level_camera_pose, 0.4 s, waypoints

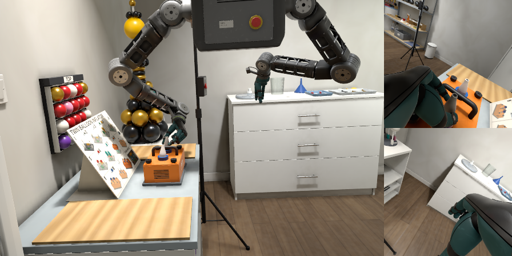R 342 222 1591, 0 100 0, 7 0 100, 96, tips 15 -12 123, 21 106 124, 4 106 125, -13 107 122. L -126 345 1279, -60 58 -55, -68 -1 74, 14, tips 16 -26 124, 15 -66 125, 7 -45 62, -10 -44 55. Base. Camera 476, -1 22 98, 100 6 0
R585555648500600500507500600096t500500500i500500500m500500500r500500500 L469586570440558445432499574014t500500500i500500500m500500500r500500500 B500500500

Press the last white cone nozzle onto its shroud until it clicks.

L468585569478595479432500573020t500503500i500495500m500501511r500503510
